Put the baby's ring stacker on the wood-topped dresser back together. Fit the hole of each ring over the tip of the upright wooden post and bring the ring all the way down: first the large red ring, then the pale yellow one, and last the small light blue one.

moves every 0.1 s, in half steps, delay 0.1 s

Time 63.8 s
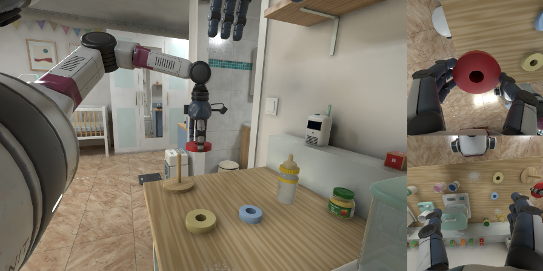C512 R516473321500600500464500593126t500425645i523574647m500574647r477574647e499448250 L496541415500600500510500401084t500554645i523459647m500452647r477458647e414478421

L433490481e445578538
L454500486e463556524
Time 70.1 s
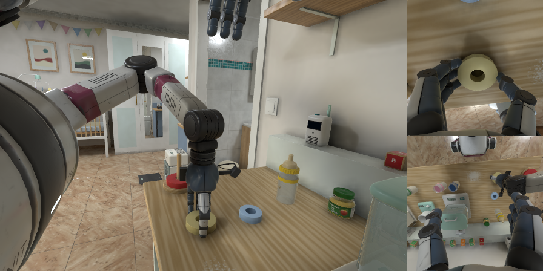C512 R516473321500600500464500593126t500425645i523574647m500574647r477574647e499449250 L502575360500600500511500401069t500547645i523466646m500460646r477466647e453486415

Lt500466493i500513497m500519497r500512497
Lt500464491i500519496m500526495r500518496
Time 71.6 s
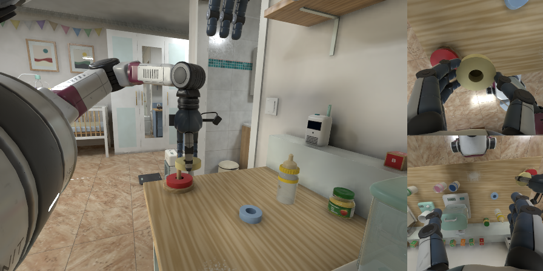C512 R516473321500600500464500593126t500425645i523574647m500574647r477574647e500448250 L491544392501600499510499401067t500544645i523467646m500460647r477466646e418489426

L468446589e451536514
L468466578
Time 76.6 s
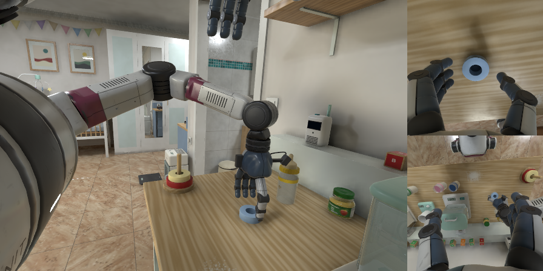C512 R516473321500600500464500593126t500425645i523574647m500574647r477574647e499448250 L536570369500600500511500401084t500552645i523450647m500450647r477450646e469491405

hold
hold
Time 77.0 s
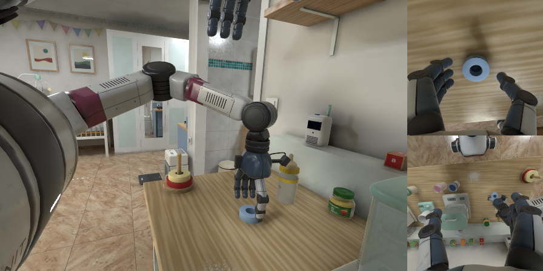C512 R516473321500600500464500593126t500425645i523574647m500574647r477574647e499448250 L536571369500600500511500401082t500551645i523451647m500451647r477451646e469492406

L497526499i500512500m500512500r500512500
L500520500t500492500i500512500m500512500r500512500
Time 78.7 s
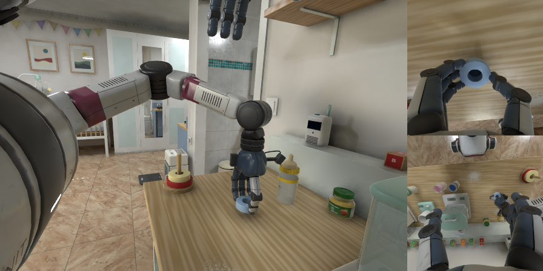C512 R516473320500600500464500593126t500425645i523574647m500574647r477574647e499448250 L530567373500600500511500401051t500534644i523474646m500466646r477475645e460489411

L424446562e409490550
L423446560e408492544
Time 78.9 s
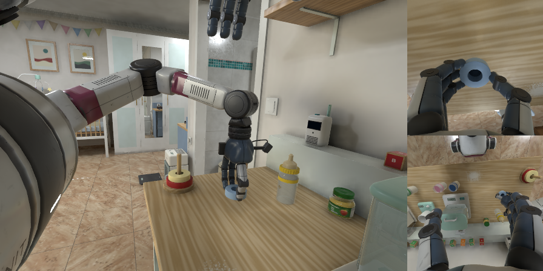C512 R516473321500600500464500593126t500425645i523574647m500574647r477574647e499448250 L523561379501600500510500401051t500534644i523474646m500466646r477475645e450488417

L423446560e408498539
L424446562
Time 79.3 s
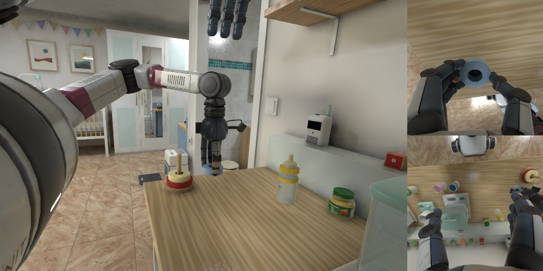C512 R516473321500600500464500593126t500425645i523574647m500574647r477574647e499448250 L507549392501600500510500401051t500534644i523474646m500466646r477475645e430488424

L425448560
L427448559e420530519
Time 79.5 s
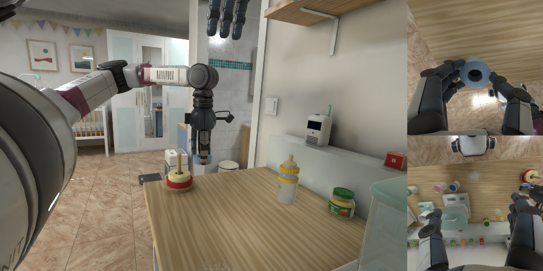C512 R516473321500600500464500593126t500425645i523574647m500574647r477574647e499448250 L499544398501600500510500401051t500534644i523474646m500466646r477475645e421489426

L430456557
L444484548
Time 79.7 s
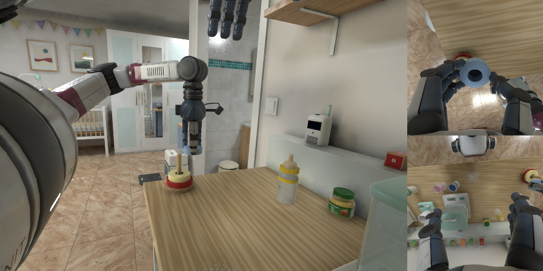C512 R516473321500600500464500593126t500425645i523574647m500574647r477574647e499448250 L491539404501600500510500400051t500534644i523474646m500466646r477475645e413493428

L459512535
L478526518
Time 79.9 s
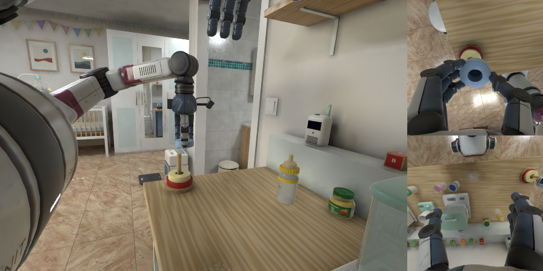C512 R516473321500600500464500593126t500425645i523574647m500574647r477574647e499448250 L486538409501600500510500401051t500534644i523474646m500466646r477475645e409497429

L492524506
L498514501
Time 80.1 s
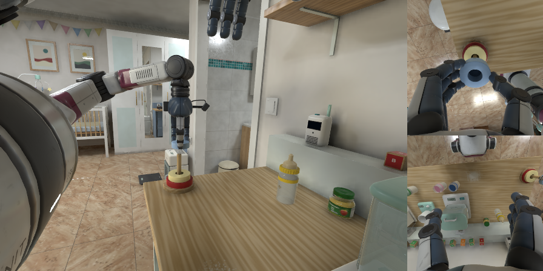C512 R516473321500600500464500593126t500425645i523574647m500574647r477574647e499448250 L484541411500600500510500400051t500534644i523474646m500466646r477475645e408498429

hold
hold
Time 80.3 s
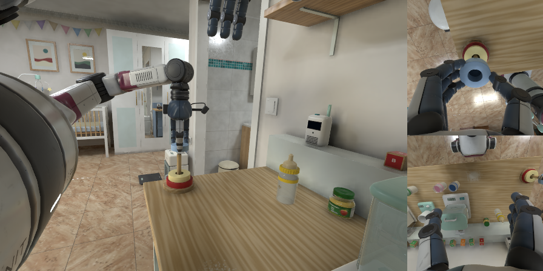C512 R516473321500600500464500593126t500425645i523574647m500574647r477574647e499448250 L483542411500600500510500400051t500534644i523474646m500466646r477475645e408499430

hold
hold
L501516497
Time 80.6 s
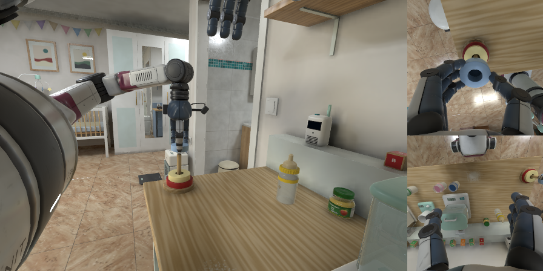C512 R516473321500600500464500593126t500425645i523574647m500574647r477574647e499448250 L483542411500600500510500400051t500534644i523474646m500466646r477475645e408499430

L501532497
L499546498
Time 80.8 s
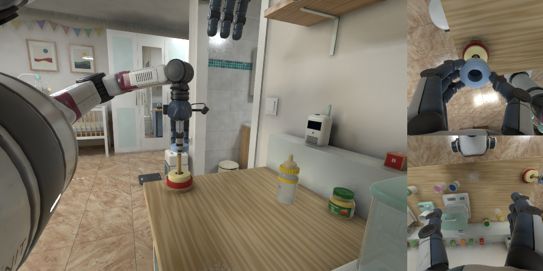C512 R516473321500600500464500593126t500425645i523574647m500574647r477574647e499448250 L484544410500600500510500401051t500534644i523474646m500466646r477475645e408500430

L499554498
L499562498
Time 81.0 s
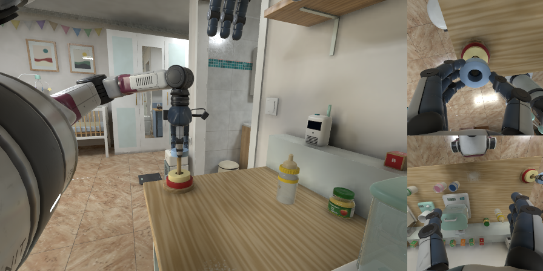C512 R516473321500600500464500593126t500425645i523574647m500574647r477574647e499448250 L484549410500600500510500401051t500534644i523474646m500466646r477475645e407501430

L500566500
L501554502499500498500
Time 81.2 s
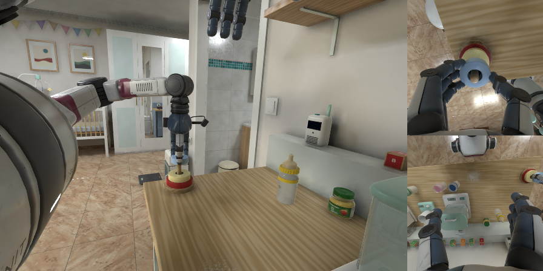C512 R516473321500600500464500593126t500425645i523574647m500574647r477574647e499448250 L484556410500600500510500400051t500534644i523474646m500466646r477475645e407503431

L500538500
L499520498
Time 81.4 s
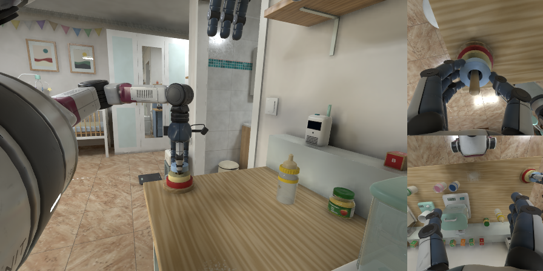C512 R516473321500600500464500593126t500425645i523574647m500574647r477574647e499448250 L484561410500600500510500400051t500534644i523474646m500466646r477475645e407505431

hold
hold
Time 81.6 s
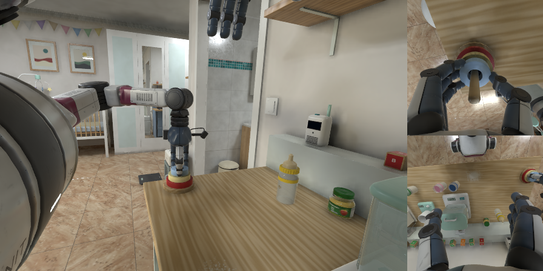C512 R516473321500600500464500593126t500425645i523574647m500574647r477574647e499448250 L484563410500600500510500400051t500534644i523474646m500466646r477475645e407505431

hold
L500502500t500483496i500508498m500514497r500507498
L500504500t500499500i500501500m500500501r500501500
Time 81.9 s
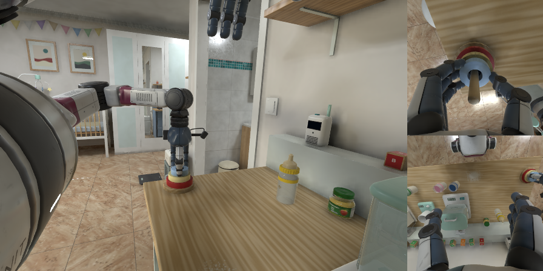C512 R516473321500600500464500593126t500425645i523574647m500574647r477574647e499448250 L484563410500600500510500400051t500535644i523474646m500466646r477475645e407505431

L500502500t500502500i500499500m500499500r500499500
L500500500t500502500i500497500m500497500r500497500
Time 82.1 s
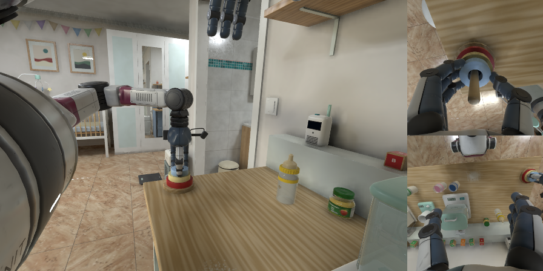C512 R516473321500600500464500593126t500425645i523574647m500574647r477574647e499448250 L484563410500600500510500400054t500536644i523473646m500465647r477474645e407505431

L500498500t500503500i500496500m500497500r500496500
L500494500t500507500i500487500m500492499r500487500
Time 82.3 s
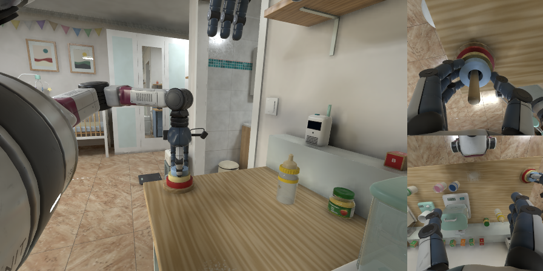C512 R516473321500600500464500593126t500425645i523574647m500574647r477574647e499448250 L484563410500600500510500400057t500538644i523471646m500463647r477472645e407505431

L497474499t500512500i500484500m500490500r500483501
L496452497t500509501i500486501m500493500
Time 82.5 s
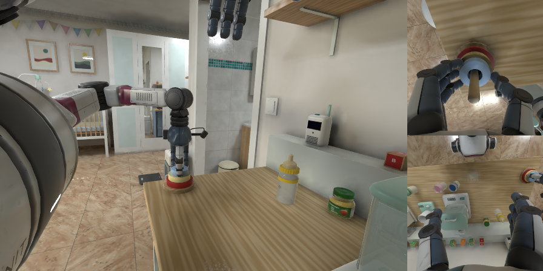C512 R516473321500600500464500593126t500425645i523574647m500574647r477574647e499448250 L483561410501600500510500400066t500542644i523463646m500458646r477464646e406505431

L487428489t500505500
L475412479t500501500
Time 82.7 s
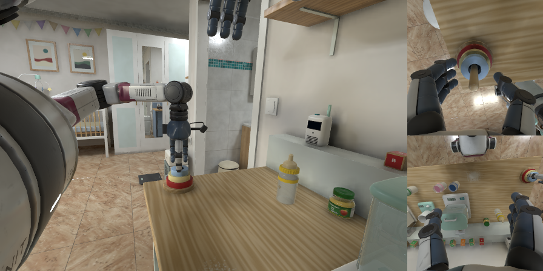C512 R516473321500600500464500593126t500425645i523574647m500574647r477574647e499448250 L482554409501600500510500401074t500547645i523456647m500455647r477457646e405503430

L460412467i500499500e487496498
L452424460e488506499
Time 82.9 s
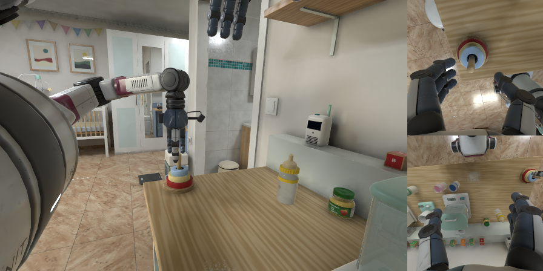C512 R516473320500600500464500593126t500425645i523574647m500574647r477574647e499448250 L479544406501600500510500400074t500547645i523455647m500455647r477456646e404502430

L450444461e484506499
L456460464e489508501
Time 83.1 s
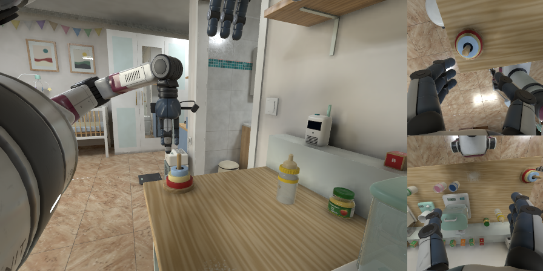C512 R516473321500600500464500593126t500425645i523574647m500574647r477574647e499448250 L473538402501600500510500401074t500546645i523455647m500455647r477456646e402503430

L467474472
L479486482
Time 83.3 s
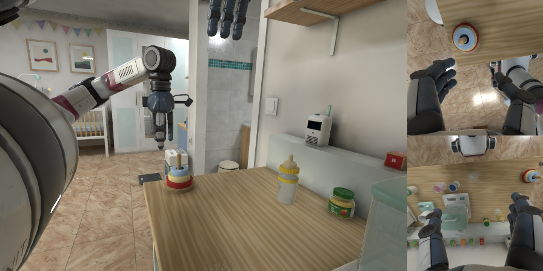C512 R516473321500600500464500593126t500425645i523574647m500574647r477574647e499448250 L469535398501600500510500400074t500546645i523455647m500455647r477456646e401504430

L489494492
L496498497
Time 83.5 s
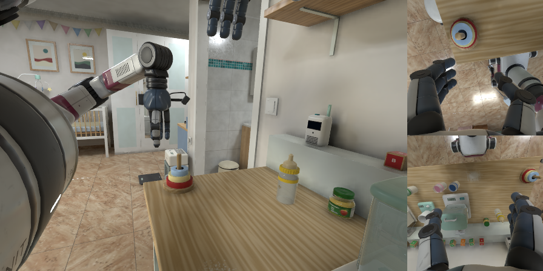C512 R516473321500600500464500593126t500425645i523574647m500574647r477574647e499448250 L468534397501600500510500401074t500546645i523455647m500455647r477456646e401504430

hold
hold
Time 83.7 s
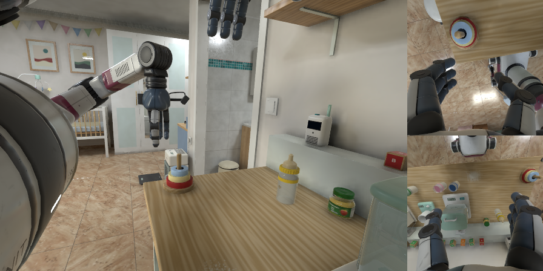C512 R516473321500600500464500593126t500425645i523574647m500574647r477574647e499448250 L468534397501600500510500400074t500546645i523455647m500455647r477456646e401504430

hold
hold
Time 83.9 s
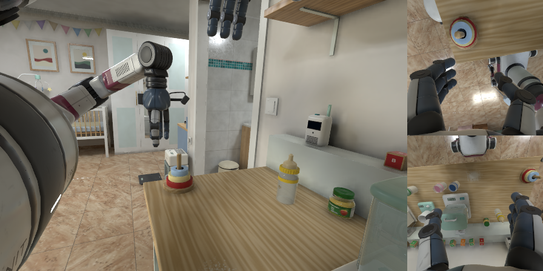C512 R516473321500600500464500593126t500425645i523574647m500574647r477574647e499448250 L468534397501600500510500400074t500546645i523455647m500455647r477456646e401503430

hold
hold
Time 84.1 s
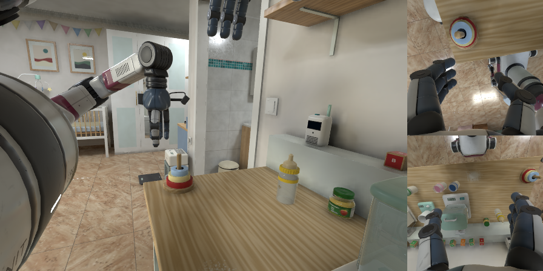C512 R516473321500600500464500593126t500425645i523574647m500574647r477574647e499448250 L468534397500600500510500400074t500546645i523455647m500455647r477456646e401503430

hold
hold
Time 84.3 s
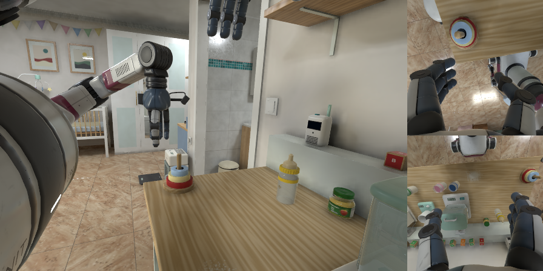C512 R516473321500600500464500593126t500425645i523574647m500574647r477574647e499448250 L468534397500600500510500400074t500546645i523455647m500455647r477456646e401503430

done
